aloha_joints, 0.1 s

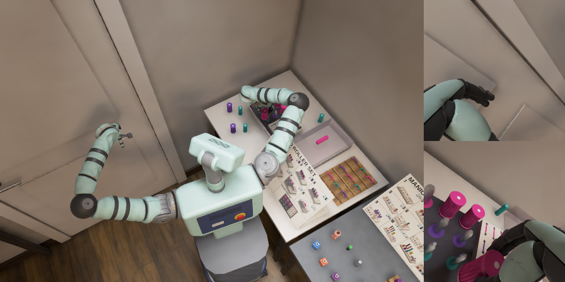R joints 106 75 -112 102 -133 115 -69, 465 -401 152, -1 1 -100, -26 -97 -1, 31, tips 12 16 104, 18 60 105, 3 61 105. L joints 11 128 14 115 128 -66 56, 441 331 374, 0 0 -100, -100 0 0, 81, tips 13 10 103, 18 -89 104, 3 -90 105. Torso joints 237. Base. Camera -432 72 1617, 49 -9 -87, -32 -95 -8
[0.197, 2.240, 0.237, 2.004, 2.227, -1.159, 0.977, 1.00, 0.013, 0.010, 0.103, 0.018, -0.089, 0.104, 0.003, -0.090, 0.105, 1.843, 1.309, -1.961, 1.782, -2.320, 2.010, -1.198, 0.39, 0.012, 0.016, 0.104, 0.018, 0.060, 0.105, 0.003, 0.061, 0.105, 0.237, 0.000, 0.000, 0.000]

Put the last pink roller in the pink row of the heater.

[0.195, 2.242, 0.238, 2.003, 2.228, -1.158, 0.976, 1.00, 0.013, 0.010, 0.103, 0.018, -0.089, 0.104, 0.003, -0.090, 0.105, 1.831, 1.267, -1.970, 1.545, -2.307, 1.927, -1.382, 0.20, 0.013, 0.030, 0.102, 0.018, 0.052, 0.104, 0.003, 0.056, 0.104, 0.237, 0.000, 0.000, 0.000]
